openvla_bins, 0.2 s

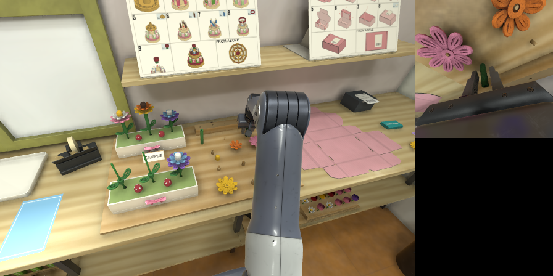R 188 -32 934, 0 43 90, -100 -1 1, 27. Base. Head -14 41. Camera 634, 0 -75 -66

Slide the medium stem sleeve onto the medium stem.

128 127 128 128 128 128 0 128 128 128 128 128
